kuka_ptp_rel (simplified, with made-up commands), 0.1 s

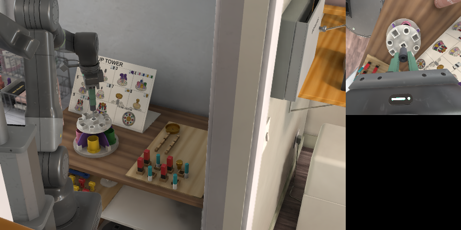R joints -4 24 95 0 60 -107, 484 -37 199, 0 0 -100, 93 36 0, 20. Torso joints 381. Base. Camera -1002 -455 1126, 84 7 -55, 9 -100 1

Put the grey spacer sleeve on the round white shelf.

PTP_REL {A1 -0.01, A2 1.15, A3 0.59, A4 0.00, A5 -1.74, A6 0.02}
GRIP(14.9)
